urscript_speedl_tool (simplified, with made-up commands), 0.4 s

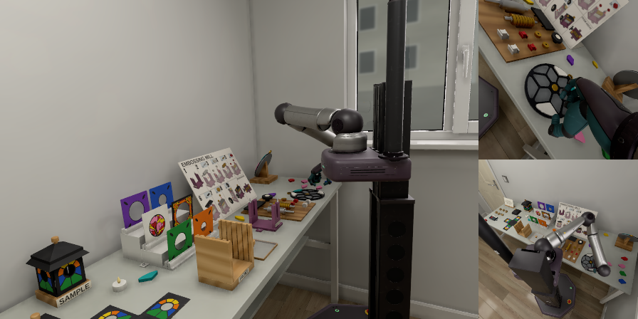R 392 442 1526, 2 100 0, -100 2 8, 23, tips 16 21 107, 17 73 108, 6 43 74, -10 40 66, -21 39 59. Base. Camera 485, -1 18 98, 100 6 0

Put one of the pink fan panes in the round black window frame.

speedl(in_tool([-0.173, -0.009, 0.002, 0.02, -0.19, 0.64]), a=5)
rq_move(194)
set_thumb([0.000, 0.000, 0.000])
set_index([0.000, 0.000, 0.000])
set_middle([0.000, 0.000, 0.000])
set_ring([0.000, 0.000, 0.000])
set_little([0.000, 0.000, 0.000])
set_base([0.000, 0.000, 0.000])
